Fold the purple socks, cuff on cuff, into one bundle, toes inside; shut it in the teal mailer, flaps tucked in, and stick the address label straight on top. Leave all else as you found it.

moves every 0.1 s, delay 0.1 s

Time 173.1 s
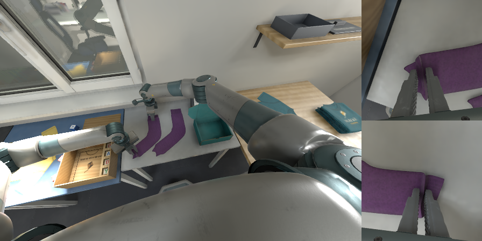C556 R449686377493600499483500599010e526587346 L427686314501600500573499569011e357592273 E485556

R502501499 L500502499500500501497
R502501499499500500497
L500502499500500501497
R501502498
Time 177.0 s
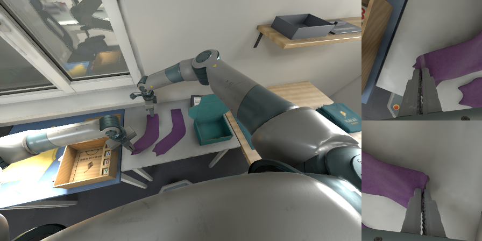C556 R450671377494600499484500599004e526566352 L428670314500600500572500569004e355586274 E485556

R536454502501500493500 L535454503e516484533
R546461502501500492500 L545462503e526491539
R555473501501501491500 L554473502e536498544
R562484500501501492500 L560485500500501500500
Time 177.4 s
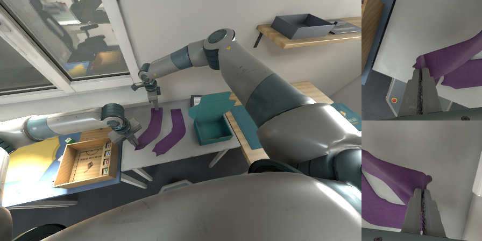C556 R463655377502600501484500599004e535552355 L441655315500600500573500569004e360580284 E485556

R566494499501501492500 L564494499
R567498499501501492500 L566498499
R567501498501501492500 L566500499
R567501498501501493500e538490501 L566501499e560512535
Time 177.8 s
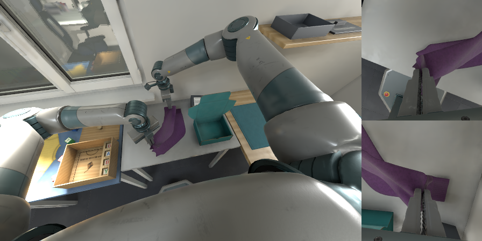C556 R486653377511599502485500599004e549545357 L463653314499600500573500568004e377583300 E485556

R566501498501501493500 L565501498
R562502498501500493500 L561503499500501499500
R541510501501500495500e524508499 L540511501
R515519504502500498500e507524501 L514520504
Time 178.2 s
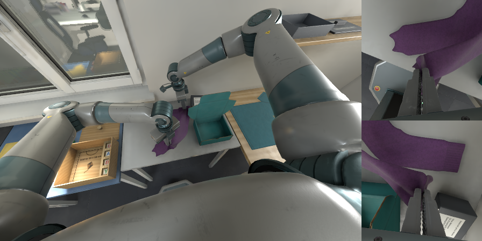C557 R508654377519598504485499599004e563541357 L485653314499600500574501568004e398588311 E485556

R491526507504500500500e494531502 L490525507
R478526508505500502500e485528502 L478526508e488506490
R473526507506500505500e484523501 L473526508501500500500e478507486
R474525507506500507500 L474525507
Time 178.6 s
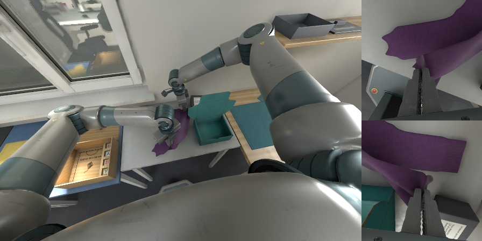C557 R506663379519598507486496599004e563549357 L483662317500600500574500567004e400592310 E485556

R476526507506500508500 L475526507
R477527507506499508500 L477527507
R479529506505499508500 L479529506
R481529506503499507500 L481529505
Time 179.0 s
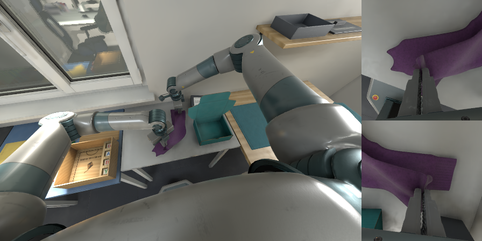C556 R498673382510598514486488598004e559556357 L474672320500600500574500567004e392595305 E485556

R485526504497499507500 L486527504
R489523503491499506500 L490524503
R494518502488500505500 L494519501
R497513500489500504500 L496514501
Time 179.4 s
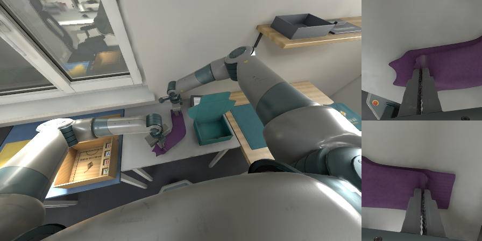C556 R493682384503600509486492599004e558565356 L469682322500600500574500567004e389599300 E485556

R499507499493500503500
hold
L500500499
hold
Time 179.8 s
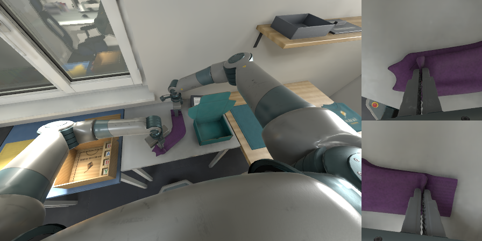C556 R492685384499600500486500599004e558570355 L468685322500600500574500567004e389601299 E485556

hold
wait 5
R499499503 L497498497503500497500e489497495
R499498508500500499515 L495496495506500494512
R498497513 L492495492506500494500
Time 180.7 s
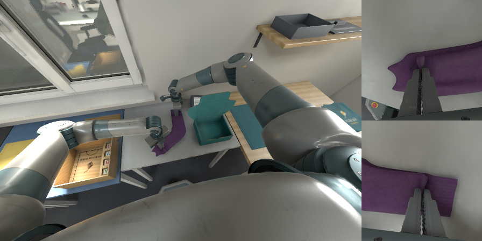C556 R492685385499600500486500599004e557570355 L468685322500600501574499567004e388601299 E485556

R498496514500500500529 L491495491503500496520
R498498511 L493498493
R499500506500500500504 L496500495500500500504
R500504502 L499504497
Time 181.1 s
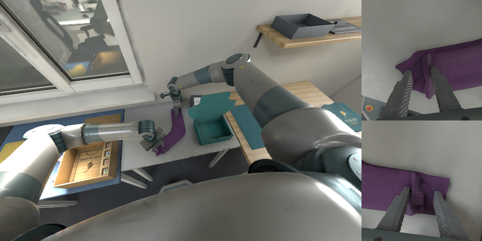C556 R492684390500600500486500599045e556571355 L466683319506600506574491567036e381600294 E485556

R500506500 L500507498
R500506499 L500508499
R500505499 L500506499
hold
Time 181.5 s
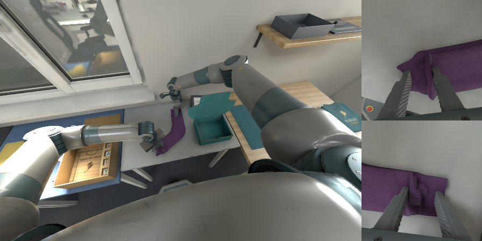C556 R491685390500600500486500599049e554573355 L465686319506600506574492567040e381601293 E485556

R501505499
R501505497 L502503501
R501504494501500500495 L503503502500500499495
R502504492 L504503503
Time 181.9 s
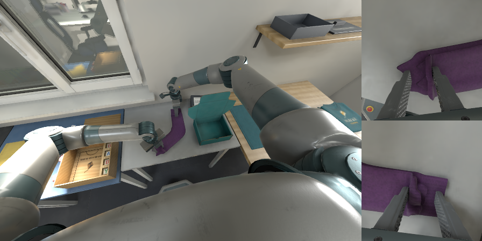C556 R491686391500600499486501599049e554573355 L465686319506600506574492567040e381601294 E485556

R502504491501500501495 L505503503500500499495
R503505490 L505504504
R503505491500500500495 L506504504500500500495
R503505490 L505504504
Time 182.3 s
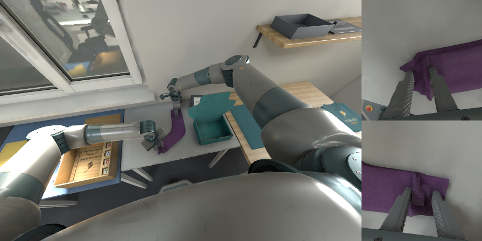C556 R491686389499600500486500599039e556572355 L466686321506600506574492567030e383601295 E485556

R502505491500500500495 L505504504501500500495
R502505491 L504504503501500499500
R502505493500500500495 L503504502501500499495
hold
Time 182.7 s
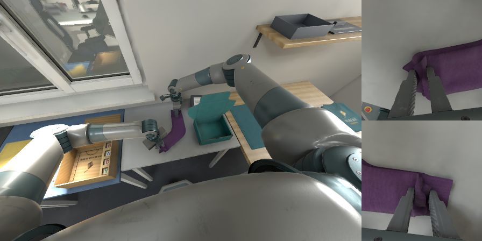C556 R492686386499600500486500599028e557572356 L468686322506600506574492567020e384602296 E485556

R502505498500500500495 L501504499500500500495
hold
R501505499500500500495 L500504499500500500497
hold
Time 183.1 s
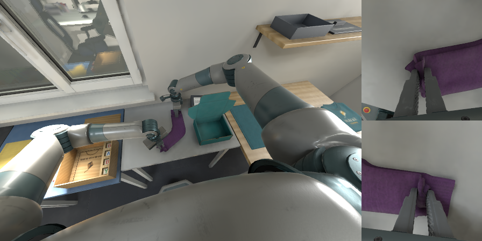C556 R492686386499600500485500599018e557572356 L468686323506600506574491567011e385602296 E485556

R501505499500500500496 L500504499499500500497
hold
R502505499500500500497
hold
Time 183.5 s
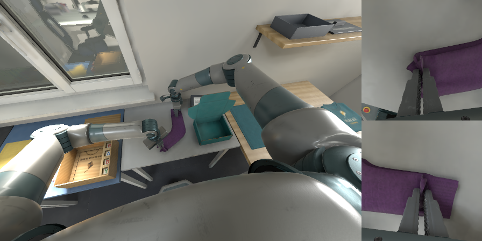C556 R492686385499600500485500599009e557572356 L468686323506600506574491567006e384602296 E485556

hold
L499504498500500500505
R501503501500500499497
R501499504498500499500
R500496508496500499516
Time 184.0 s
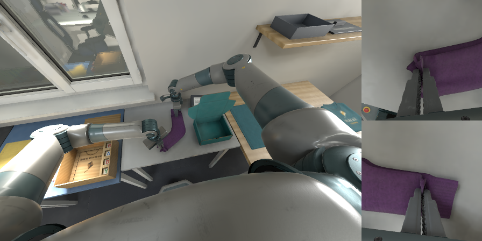C556 R492686385500600500485500599004e557572356 L468686323507600506574491567006e384602296 E485556

R499494512495501499500
R498494513495500499535
R498496509496500499500
R499500505497500500504
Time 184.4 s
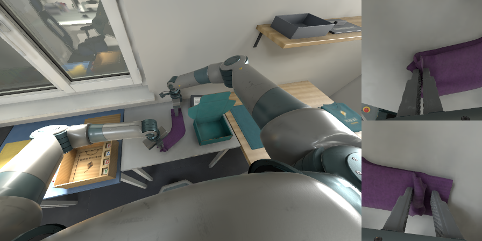C556 R491684389501600494486506599045e553573355 L468686322507600506574491567006e384602295 E485556

R500504502
R500506500
R500506500
R500505499
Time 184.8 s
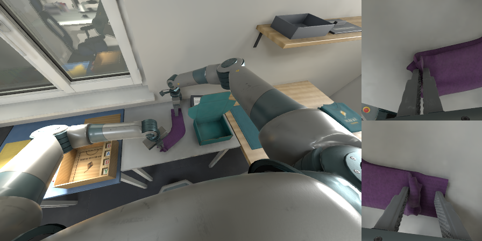C556 R491685390501600491486509599049e551575354 L468686322507600506574491567006e384602295 E485556

hold
R501504498
R501504496
R501504493500500500495
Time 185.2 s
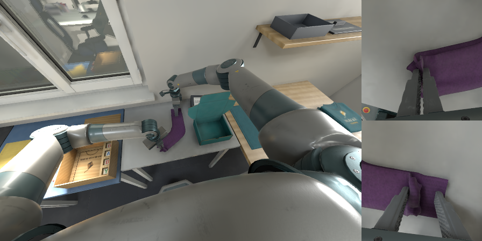C556 R491685391501600492486508599049e551575355 L468686323507600507574491567006e384602296 E485556

R502504491
R502504489499500499495
R503505489
R503505489499500500495e500501500
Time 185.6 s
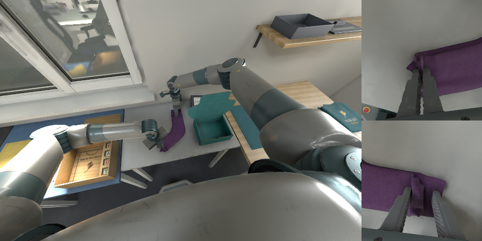C556 R491686389501600493486507599039e552575355 L468686323507600506574491567006e384602296 E485556

R503505489499500500500
R503505490499500500495
R502505492
R502505494498500499495
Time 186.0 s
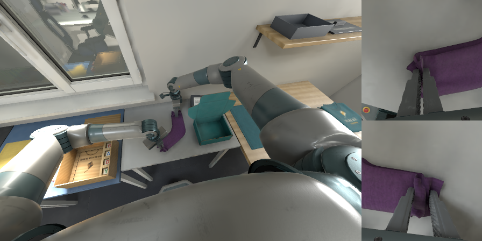C556 R491686387501600493486507599029e553573355 L468686323507600506574491567006e384602296 E485556

hold
R502505496499500500495
hold
R502505497500500500495
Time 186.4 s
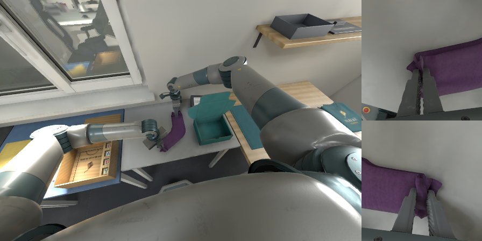C556 R491686386501600492486508599019e553573355 L468686323507600506574491567006e384602296 E485556

hold
R502505498499500499496
hold
R502505499500500500497
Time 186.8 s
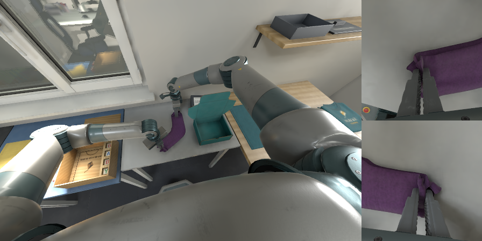C556 R492686385501600492486508599012e554573355 L468686323507600507574491567006e384602296 E485556

hold
R502505499500500500497
hold
hold
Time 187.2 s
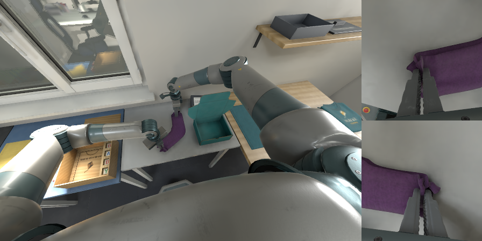C556 R492686385501600491486509599007e554573355 L468686323507600507574491567006e384602296 E485556

hold
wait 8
L504489502498496502500
L508475506497492503500e513488517
L516463514497490503500e519483524
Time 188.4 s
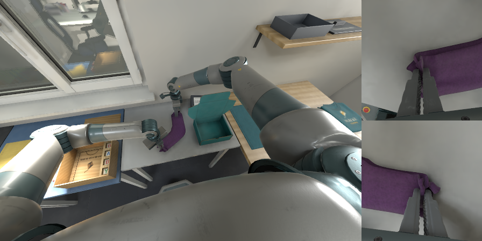C556 R492686385501600491486509599007e554574355 L468685323506600506573492568006e385602296 E485556

L521462519499489501500e521483524
L526468525501489500500
L529477531503488498500
L530488537504487497500
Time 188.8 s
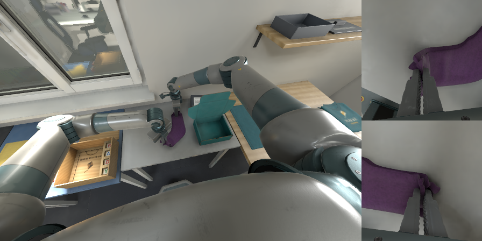C556 R492686385501600491486509599007e554573355 L475673329503600505564494577006e392596304 E485556

L529498541504487497500
L524512540505486497500
L519524537506486497500e524515502
L512533528506486497500e518518497
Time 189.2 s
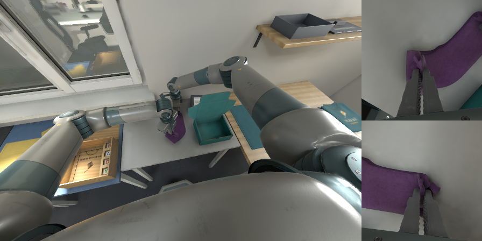C556 R492686385501600491486509599007e554573355 L485671342505599509551490586006e402597309 E485556

L507533519505489498500
L503523510504493499500
L501510504502497499510
L501501501501499499507
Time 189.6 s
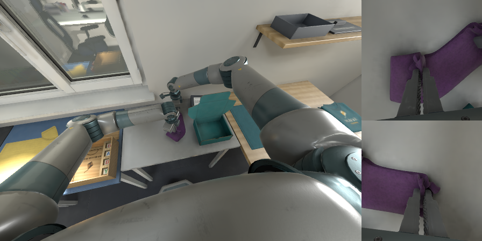C556 R491686385501600491486509599007e554573355 L489682351506599515538484591006e408603307 E485556

L500497500500499500511
L499486497
L498472494500500500500
L494460490
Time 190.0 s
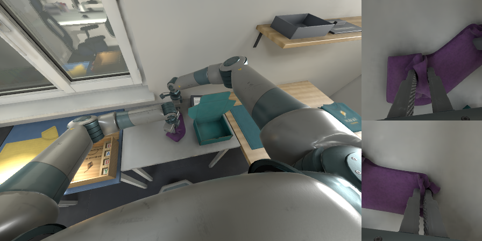C556 R492686385501600491486509599007e554573355 L489681351506599516536483592022e408603307 E485556

L487456486e479479503
L472461479e466480496
L457470471500500500505e453483486
L445479465e443488475
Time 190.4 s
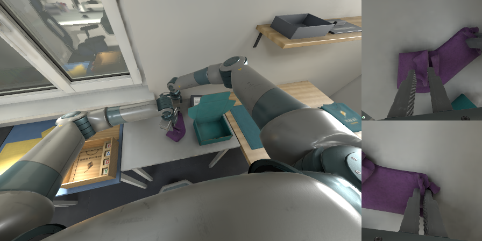C556 R491686385501600491486509599007e554573355 L485667346506598517537482591022e400597308 E485556

L440484463500500500504e440488468
L438486462
L439486463499500501504
L442486464
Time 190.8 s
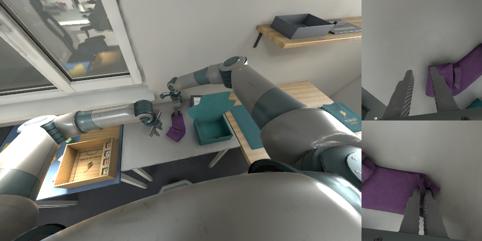C556 R492686385501600491486509599007e554573355 L465660334507598517536481591031e379593298 E485556

L446487467499500501505e450483458
L456490472499500500500e460484463
L468493480e472487472
L483496489
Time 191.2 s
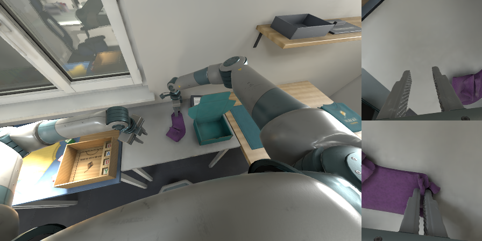C556 R492686385501600491486509599007e554573355 L445655323506598517537482591040e361587283 E485556

hold
hold
hold
hold
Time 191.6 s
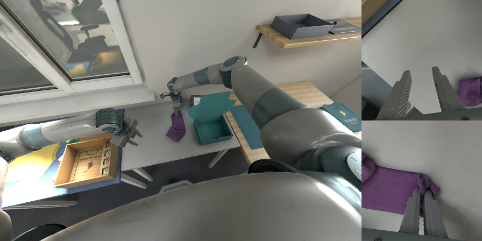C556 R492686385501600491486509599007e554573355 L441655320506598516537482591040e357586279 E485556

L500500499
hold
hold
hold
hold
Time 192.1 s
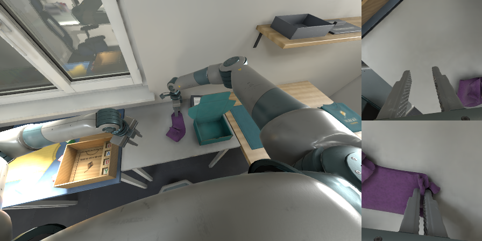C556 R492686385501600491486509599007e554573355 L440655320506598516537483591040e357586279 E485556

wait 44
R502493495506503500500
R503480490511506501500
R504468482514509501497
R504461476514511502500
